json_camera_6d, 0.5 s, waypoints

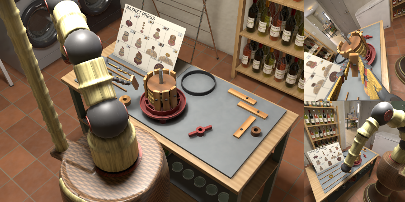R -109 -106 1693, 89 35 27, -30 93 -22, 29. Base. Camera 1315, -7 -70 -71
{"arm": {"position": [-0.109, -0.106, 1.693], "rotation": [0.333, -0.117, -0.936, -0.300, 0.928, -0.222], "gripper": 0.029}, "base": [0.000, 0.000, 0.000]}

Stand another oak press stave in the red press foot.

{"arm": {"position": [-0.107, -0.098, 1.644], "rotation": [0.298, -0.709, -0.639, 0.158, 0.697, -0.700], "gripper": 0.020}, "base": [0.000, 0.000, 0.000]}
